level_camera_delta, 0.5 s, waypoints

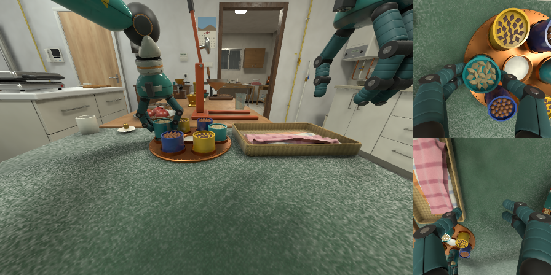R 217 14 234, 0 100 0, 1 0 -100, 71, tips 0 -45 145, 12 44 146, -12 44 147. L -132 124 405, 1 97 23, 100 -1 -1, 50, tips 0 34 145, 12 -33 147, -12 -33 146. Base. Head 0 22. Camera 181, 0 38 93, 100 0 0

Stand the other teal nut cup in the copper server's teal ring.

R500500500500500500501t500500500i500500500m500500500 L500513500500500500485t500486497i500512498m500512498 B500500500 E501499
